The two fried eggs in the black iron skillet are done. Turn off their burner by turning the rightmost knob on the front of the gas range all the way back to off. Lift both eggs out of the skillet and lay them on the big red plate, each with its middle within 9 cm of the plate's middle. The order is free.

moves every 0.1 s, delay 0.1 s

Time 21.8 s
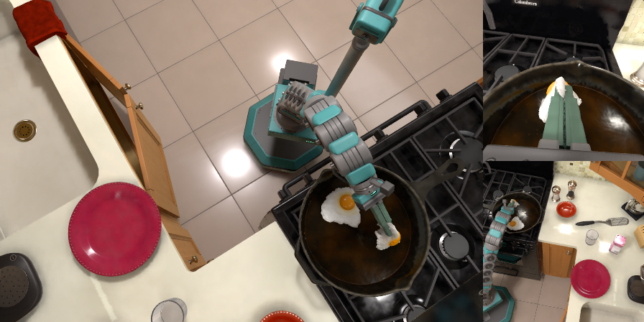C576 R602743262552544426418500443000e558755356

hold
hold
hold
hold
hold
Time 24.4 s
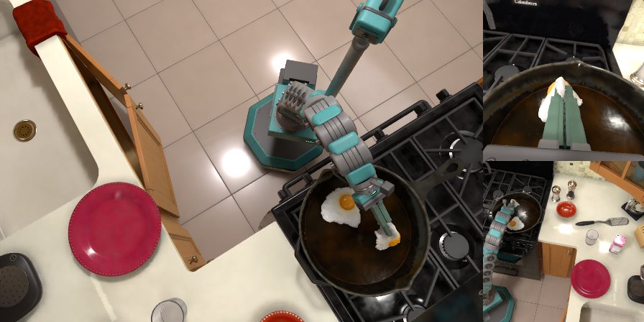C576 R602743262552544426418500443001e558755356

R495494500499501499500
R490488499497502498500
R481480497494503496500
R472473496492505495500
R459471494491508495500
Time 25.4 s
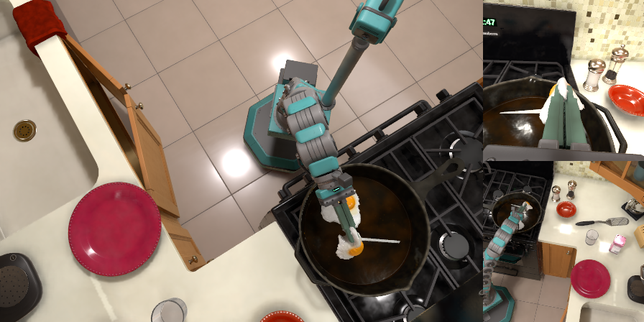C576 R570728256537526411408500462001e549752362

R432501493498515500500
R432502492498514500500
R432504491497514500500
R432506489497513499500
R435507488496513500500
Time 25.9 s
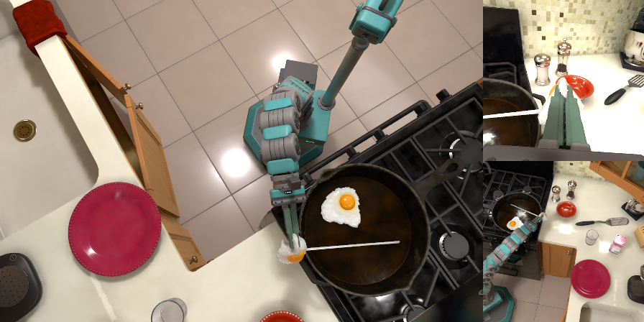C576 R532729251512522403401499487001e539754362

R435510486495512500500
R436511485495512500500
R436513483495511501500
R436514484495511501500
R436513489494511501500
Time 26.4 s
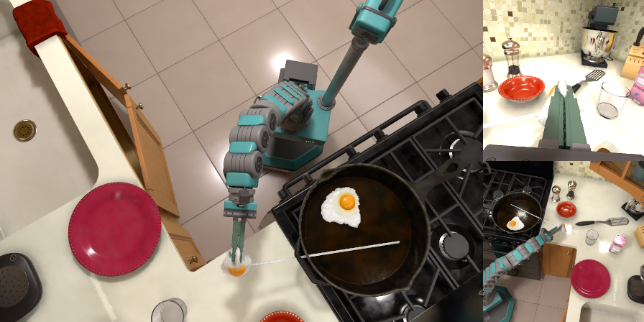C576 R497735242491514401400499509001e527760355

R435510496494512501500
R435510502495511501500
R435508509494511502500
R437506516494511502500
R440503522495511502500
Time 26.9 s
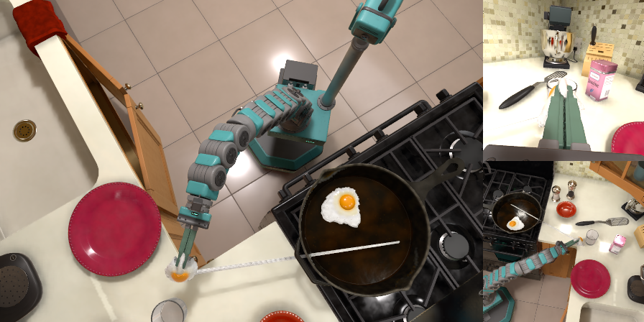C576 R460742241472505404404499528001e512768351

R440504525495510502500
R440504528495510503500
R441504528495511503500
R442503529495510502500
R443501529495510502500e470515505
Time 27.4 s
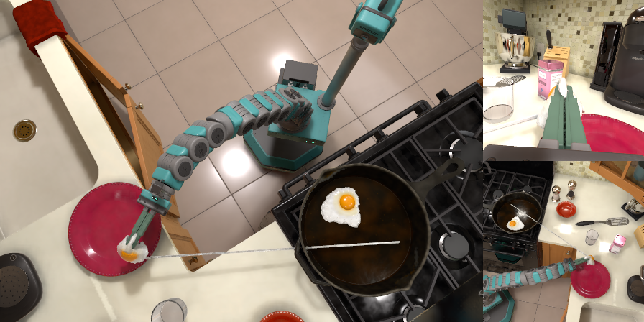C576 R427745254454495411411499546001e499774354

R443500529495510503500
R442505531496510502500
R460516524502508498500
R484523517508505493500
R500528515512503490500
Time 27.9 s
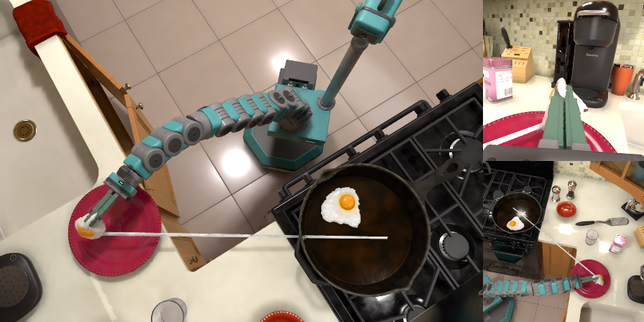C576 R398749268440491420420500560001e484783356

R508531517514502489500
R515530518514501489500
R516527519514501489500
R515524519513500490500
R514520517511500491500
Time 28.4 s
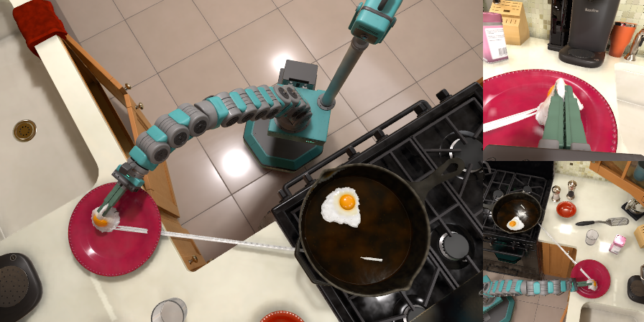C576 R401764276438519424422500563001e490775362

R512513514508500493500
R510508510506500495500
hold
R503500502
R501499501
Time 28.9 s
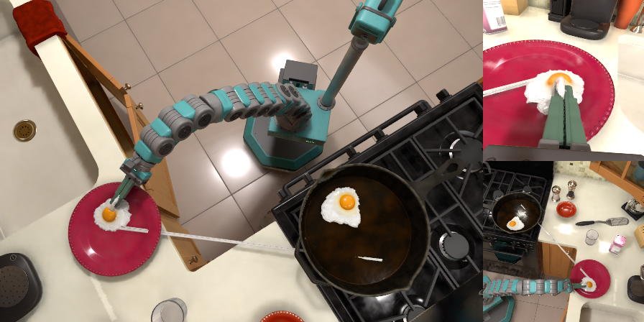C576 R407773283442538428422500563001e493772365

hold
hold
hold
R502498500
R503498500
hold
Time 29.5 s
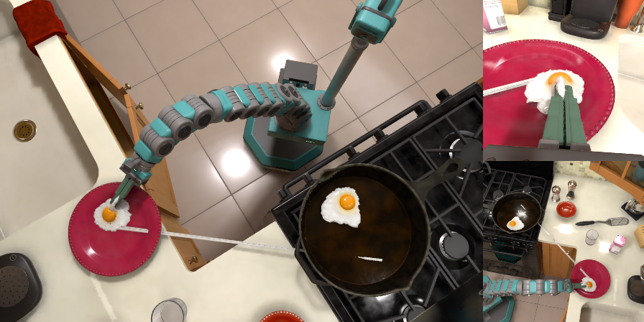C576 R407773283442538428422500563001e493772365

R502498501
hold
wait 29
R501498501500500500540
R501499501500500500540
R501499501500500500540
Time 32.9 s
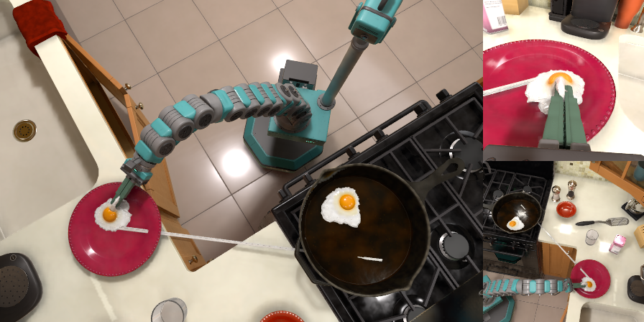C576 R407772283442538428422500563001e493772365

R502498500500500500540
R502498500500500500540
R501499501500500500536
hold
hold
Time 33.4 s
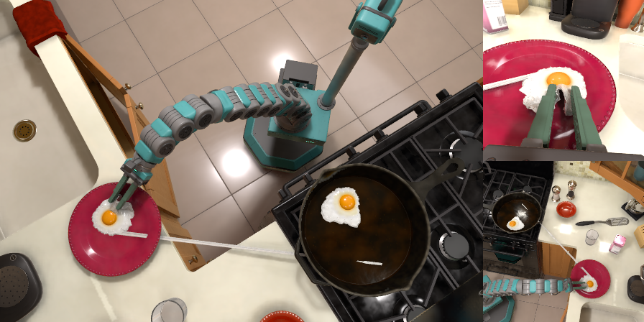C576 R407772283442539428422500563026e493772365

hold
hold
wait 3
R502497501
R503492503499500501500
R505485505498500502500
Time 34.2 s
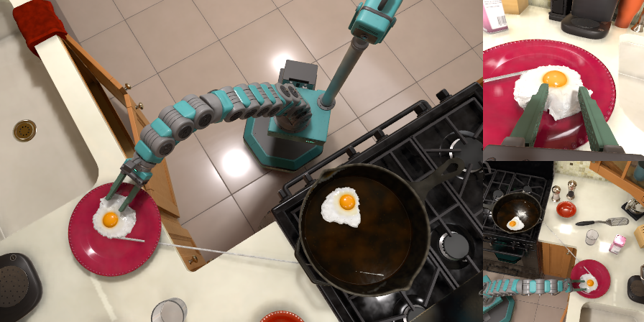C576 R408772283442539428422500563044e493772365

R510473509496499503500
R516462512494499504520
R527456510495497504500
R539456504496494504500
R551460498497491502500
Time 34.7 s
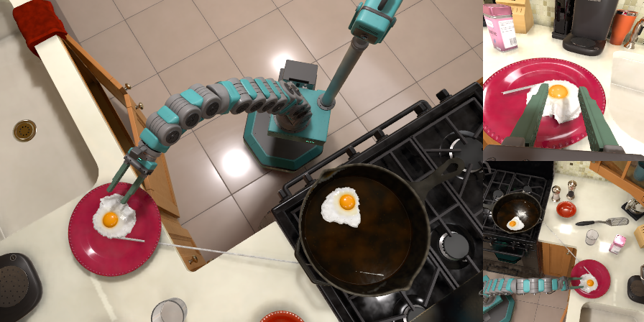C576 R415757287442530425421500561044e499767370

R560465494499488500500
R563471492501487500500
R564475491501487500500
R567477492501486499500
R568479493502486499500
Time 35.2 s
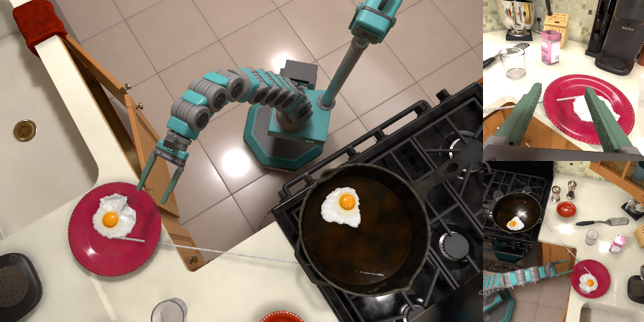C576 R446739284458527414410499544064e512758375

R568483493502486499500
R569487493503486499500
R570492494504486498500
R570495494504486499500
R571499495505485499500
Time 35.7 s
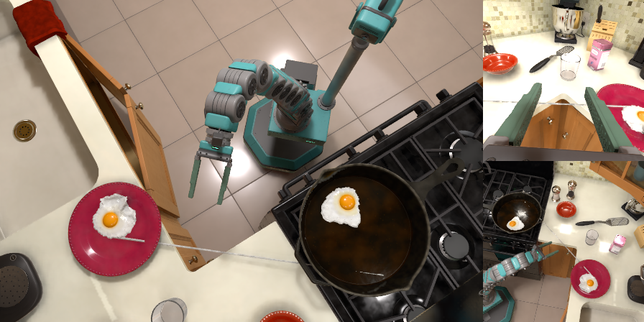C576 R484730281481531407402499520064e523753377

R571502496506485499500
R569506496507486499500
R570510497508486500500
R570514498508486500500
R568518498508486500500
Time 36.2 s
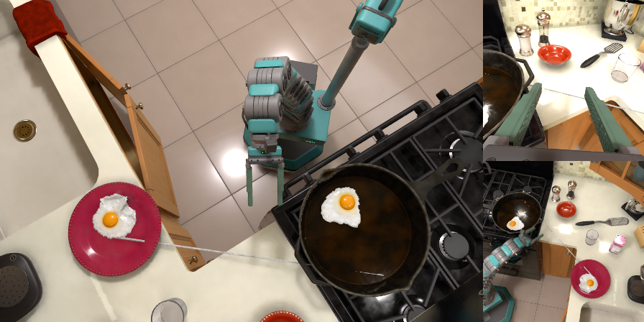C576 R522732278505542409400499494064e535750376

R567520499508486501500
R565522500509486501500
R565524501509487502500
R561527500509488503500
R554525501508489503500
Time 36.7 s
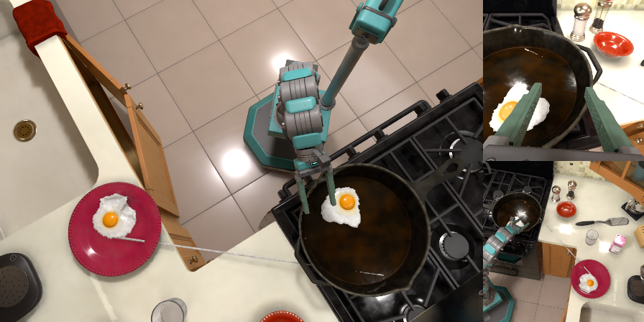C576 R559744278525555421405499469064e549748374

R543522501508491502500
R529515502506493501500
R517509501503496500500
R507503501501498500500
hold
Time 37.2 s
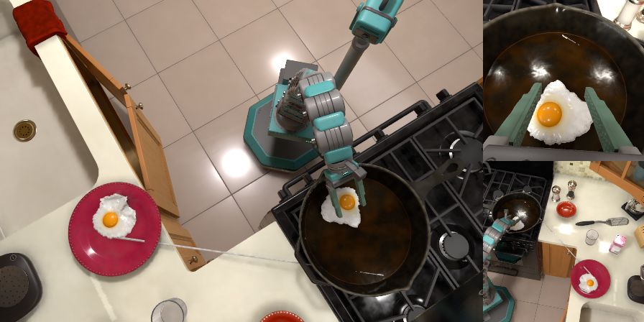C576 R581754278534565432410500456064e557749370

hold
hold
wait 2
R498500501
R497500502
hold
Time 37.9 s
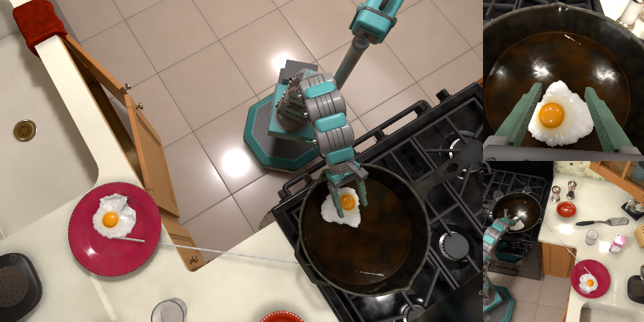C576 R581754278534565432411500455064e557749370

hold
hold
R499505499
R500512497501500500500
R503519494501500501500
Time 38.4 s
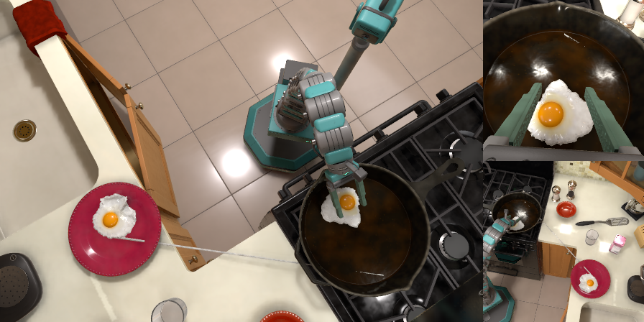C576 R581755278534565432411500455064e557749371

R503525493501500501500
R502522495501500501500
R501517498
R500512499
R499508500
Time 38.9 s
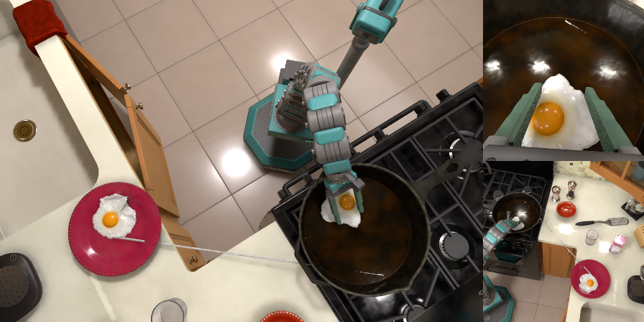C576 R582767274533567434411500455064e563750373

R499503501500500500497
R499501501500500500509
hold
R500501501501500500490
hold
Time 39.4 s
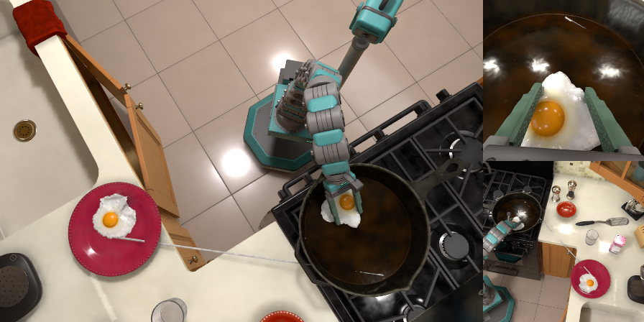C576 R582769274534566433411500455063e564750374

hold
hold
R499501501500500500490
R499501501500500500490
R499501501501500500490
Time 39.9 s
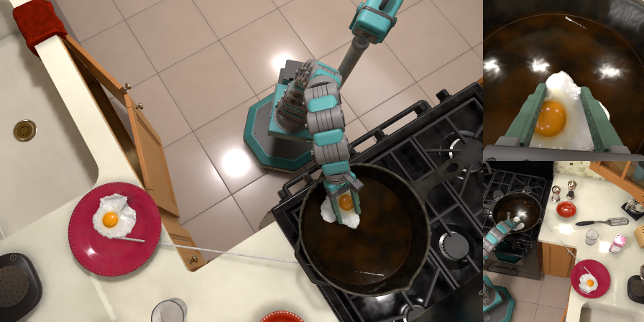C576 R583769274534566433411500455046e564750374

R499501500501500501490
R499501500501500501490
R499501501500500500490
R499501501500500500490
R499501501501500500490
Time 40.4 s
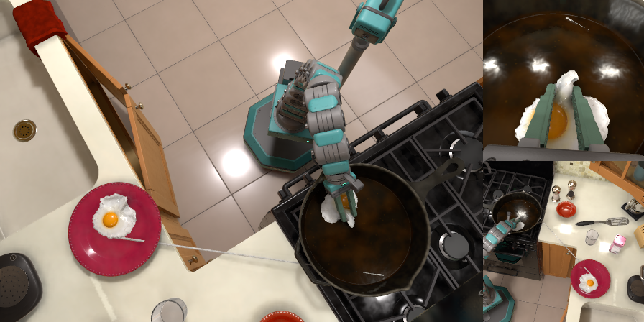C576 R583769274533567433411500455021e564750374

R499501500501500500490
hold
R499501501500500500497
hold
hold
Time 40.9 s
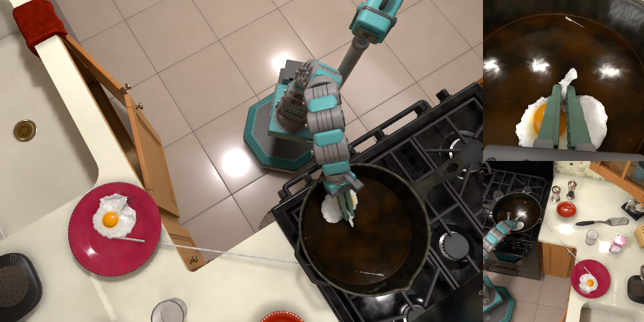C576 R583769274534566433411500455007e564750374

R499501500501500500503
hold
hold
R499501501
hold
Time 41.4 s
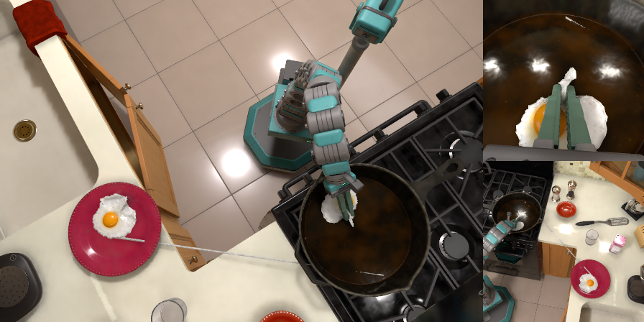C576 R583769274534567434411500455007e564750374

R499501501500500501497
hold
hold
R499501500501500500507
hold
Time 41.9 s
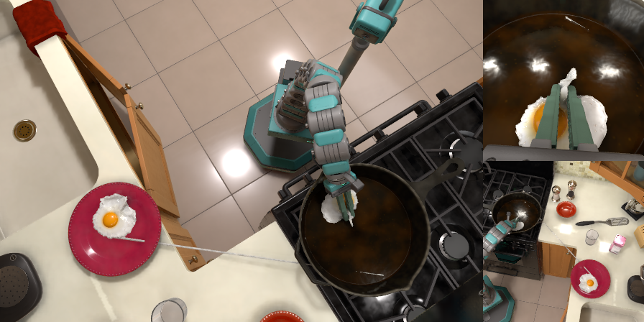C576 R583769274533567433411499455006e564750374

R499501501501500500497
R499501501500500500497
hold
hold
hold
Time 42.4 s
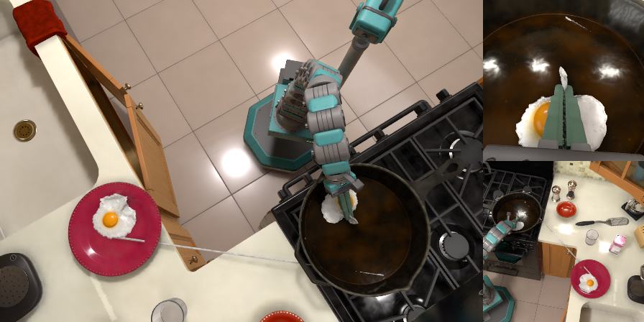C576 R583769274533567433411500455001e564750374

hold
R499499501
R499495501
R499488501
R499478502499500499500
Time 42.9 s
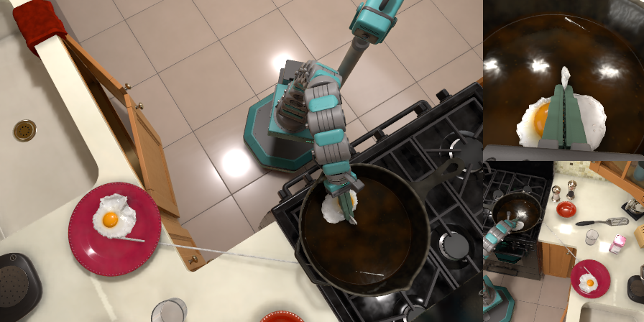C576 R583768274533567434411500455001e564750374

R498472502497500498500
R497465505494500497500
R497463507493500496500
R497463507492500496500
R496469505493500496500
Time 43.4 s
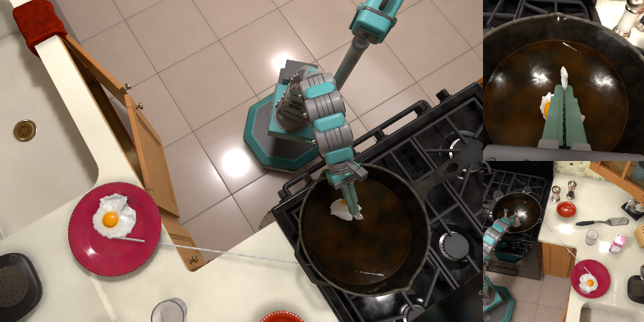C576 R582751276536560428411500455001e558749372

R497477504495500497500
R498488503497500499500
hold
R499498502
hold
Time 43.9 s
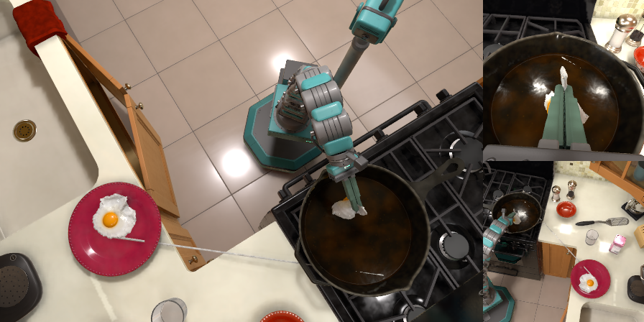C576 R581742278537554424410500455001e555748372

R499499500
hold
hold
R499499502
hold
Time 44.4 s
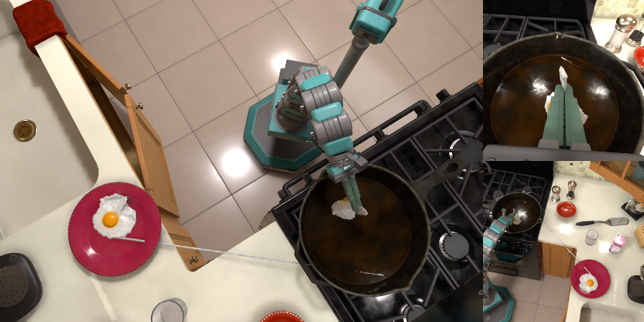C576 R581742277537554424410500455000e555748372

hold
hold
hold
hold
hold
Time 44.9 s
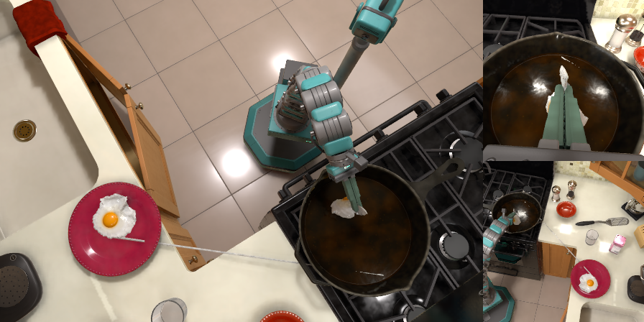C576 R581742277537554424410500455000e555748372

hold
hold
hold
hold
hold
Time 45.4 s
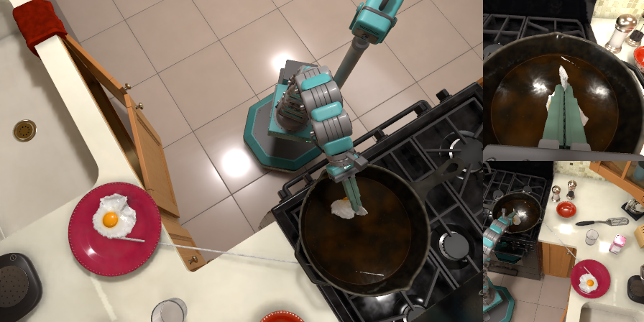C576 R581742277537554424410500455000e555748372

hold
hold
hold
hold
hold
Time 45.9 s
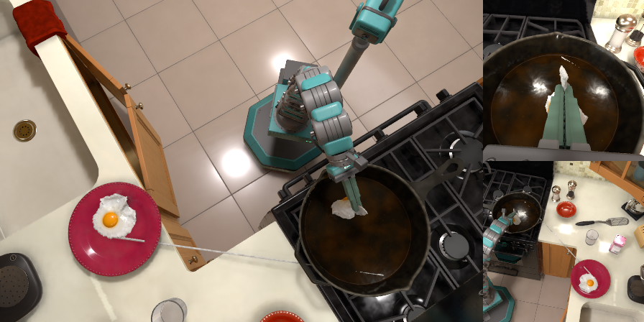C576 R581742277537554424410500455000e555748372

hold
hold
hold
hold
hold
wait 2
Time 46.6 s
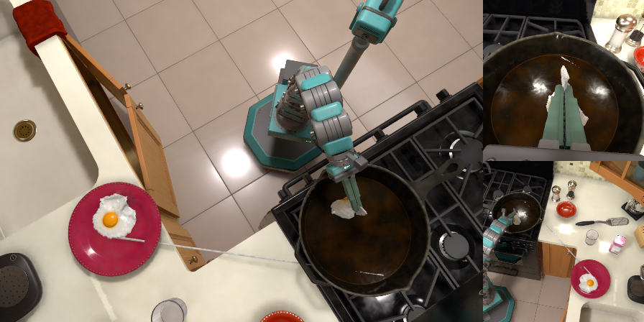C576 R581742277537554424410500455000e555748372

hold
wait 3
R496494499498500499500
R491487496496502498500
R483478492492504496500
R476470489488505495500
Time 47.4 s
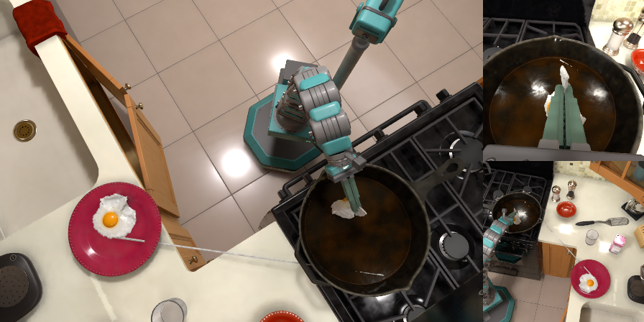C576 R579740276537551423410500456000e554748371

R464470485487508495500
R452474479488511496500
R444485476490512497500
R440494474492513498500
R438500475493514499500
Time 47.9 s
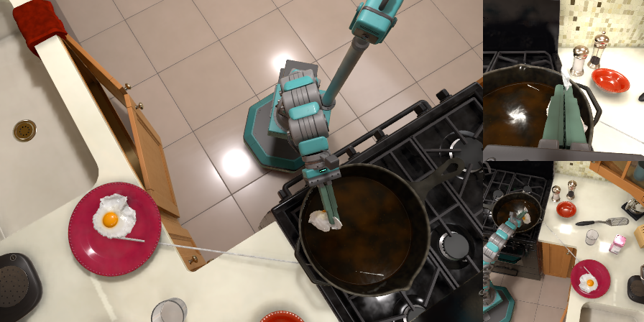C576 R561728267529533410405500469000e547750370

R437502475493514499500
R436505477494514499500
R436507478495513500500
R435509480495512500500
R435512482495512500500
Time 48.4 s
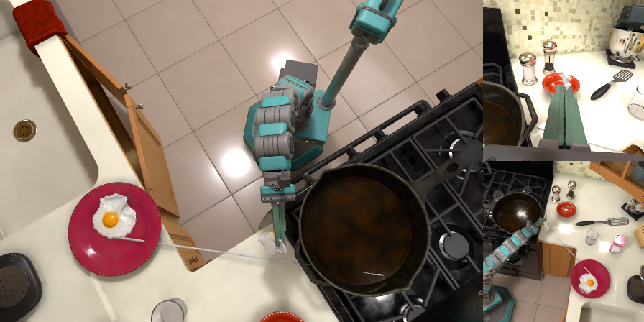C576 R524729252504521402400499495000e538754363

R435512485495512500500
R435515487496512501500
R434516491497512501500
R435516497498512500500
R435512507498512500500
